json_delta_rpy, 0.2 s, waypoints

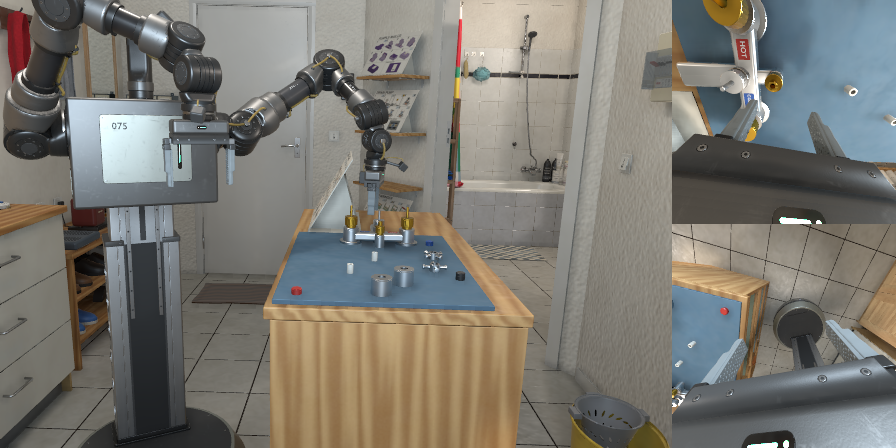R 453 62 1144, 0 0 -100, 0 -100 0, 110. L 161 647 997, -1 -1 -100, 78 -62 0, 70. Base. Camera 1547 -173 1292, -87 44 -21, 44 90 3

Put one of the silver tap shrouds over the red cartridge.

{"right": {"position": {"x": -0.7, "y": -0.2, "z": 1.1}}, "left": {"position": {"x": 111.8, "y": 0.6, "z": -10.0}, "rotation": {"roll": 0.0, "pitch": -0.6, "yaw": -0.8}}, "base": {"forward": -0.3, "left": 0.0, "turn_left": 0.0}}
